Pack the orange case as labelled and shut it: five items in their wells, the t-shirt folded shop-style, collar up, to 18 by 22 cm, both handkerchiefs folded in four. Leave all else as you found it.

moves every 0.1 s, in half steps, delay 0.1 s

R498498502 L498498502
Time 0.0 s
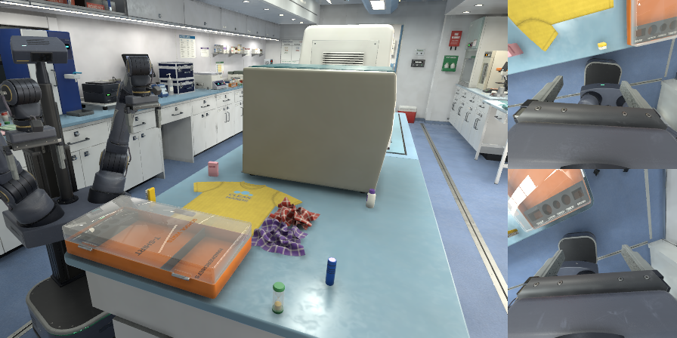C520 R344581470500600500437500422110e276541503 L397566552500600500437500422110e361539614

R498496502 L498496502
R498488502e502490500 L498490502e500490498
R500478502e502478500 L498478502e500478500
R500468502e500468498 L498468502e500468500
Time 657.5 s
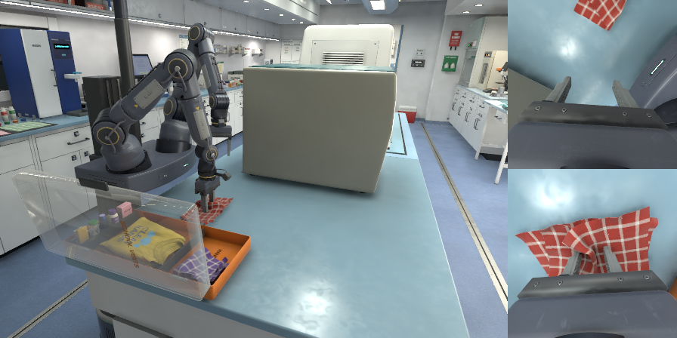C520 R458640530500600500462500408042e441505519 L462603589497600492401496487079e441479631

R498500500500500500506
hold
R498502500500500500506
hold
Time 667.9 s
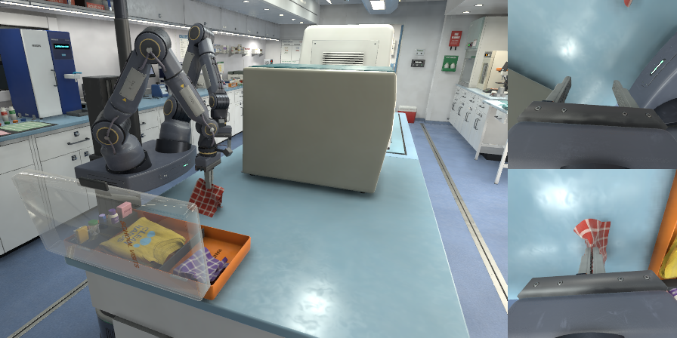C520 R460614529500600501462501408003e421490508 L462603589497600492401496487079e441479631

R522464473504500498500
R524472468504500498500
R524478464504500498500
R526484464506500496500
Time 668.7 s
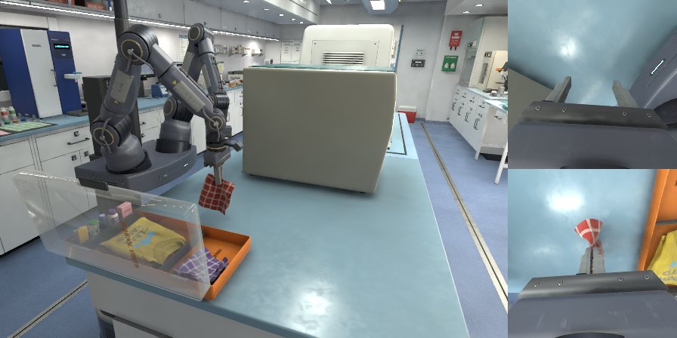C520 R473606513504599510462511408003e417491495 L462603589497600492401496487079e441479631

R530498464506500496500
R530496464508500497500
R530498464508500497500
R529498460506500496500
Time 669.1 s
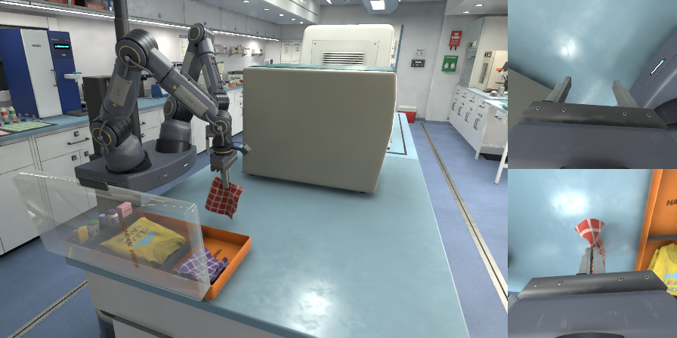C520 R480606504506599516462517409003e418495489 L462603589497600492401496487079e441479631

R527498460506500496500
R523498459508500497500
R519500457508500497500
R515502455508500497500
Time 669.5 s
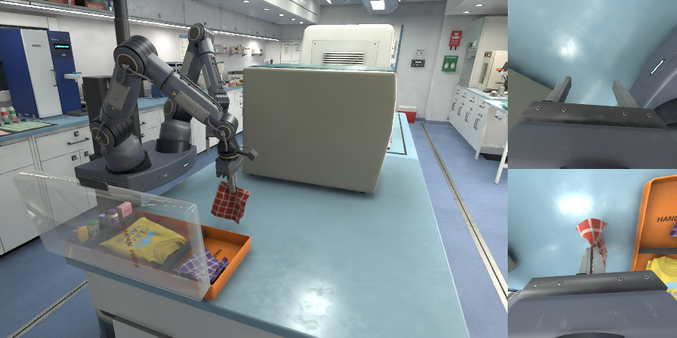C520 R485606496508597521463522410003e418500482 L462603589497600492401496487079e441479631

R511502455508502495500
R507502458506502496500
R504502466506500496500
R502502476
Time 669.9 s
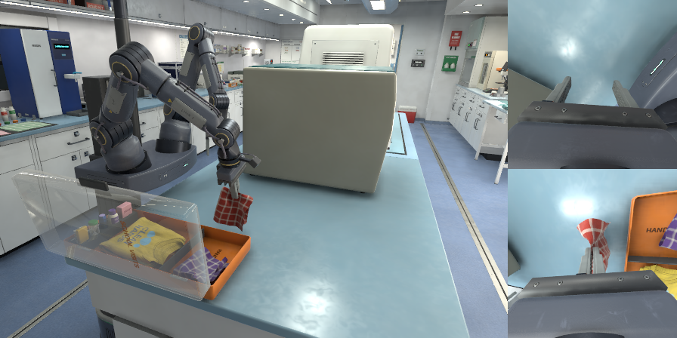C520 R487606486511596526463529412003e417504477 L462603589497600492401496487079e441479631

R501502482502500498500
R501500492
R500498498
hold
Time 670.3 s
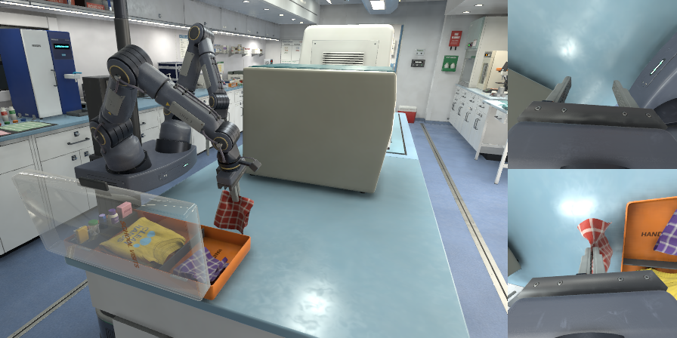C520 R487607485511596527463529412003e417505475 L462603589497600492401496487079e441479631

hold
hold
hold
hold
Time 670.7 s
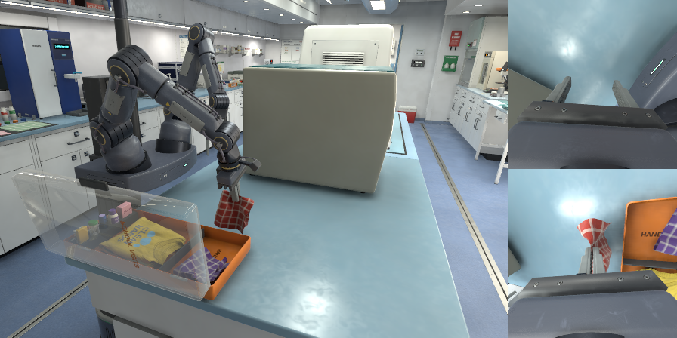C520 R487607485511596527463529412003e417505475 L462603589497600492401496487079e441479631

hold
hold
hold
hold
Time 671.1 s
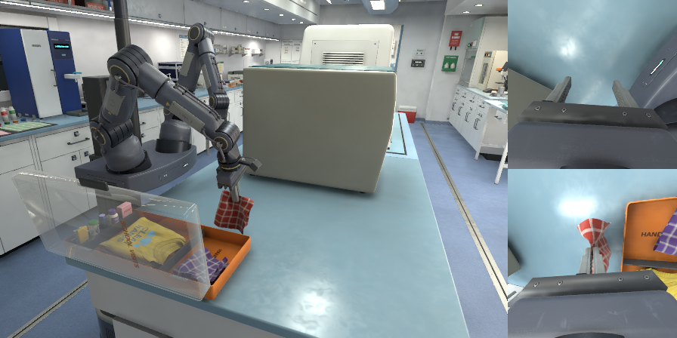C520 R487607485511596527463529412003e417505475 L462603589497600492401496487079e441479631

hold
R495498492502500500500
R493500484
R490500473504500498500
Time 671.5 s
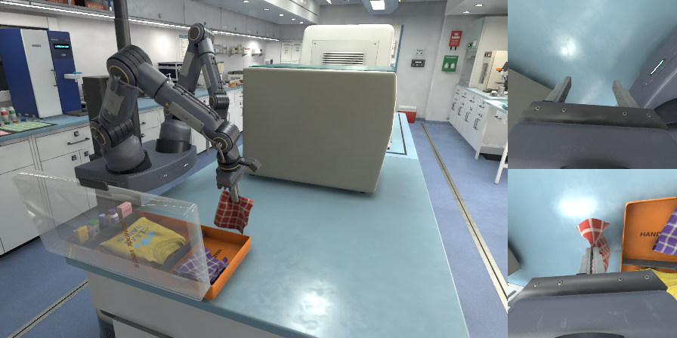C520 R487607483511595528463530412003e416506474 L462603589497600492401496487079e441479631

R488502467506500498500
R486502463506500498500
R486504467504498498500e484516475
R486504467504498496500
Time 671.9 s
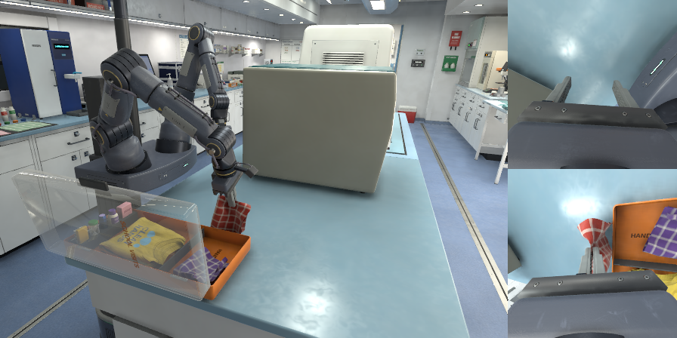C520 R484608475512594532464534413003e413508470 L462603589497600492401496487079e441479631

R486504465504500496500
R484506467504500498500
R484508467
R484510465502500498500
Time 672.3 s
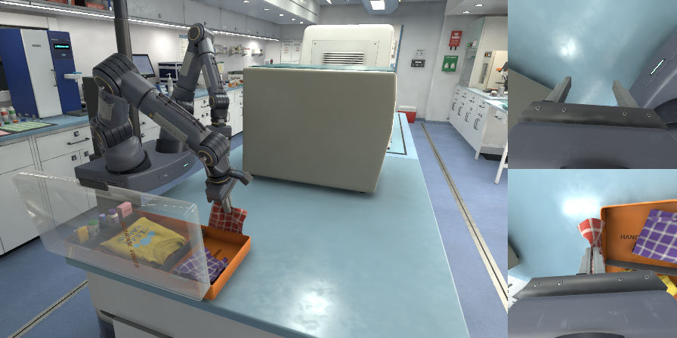C520 R481609468513593534465537414003e411511465 L462603589497600492401496487079e441479631

R484512467
R484514467502500498500
R486516469504500500500
R486518471502500500500
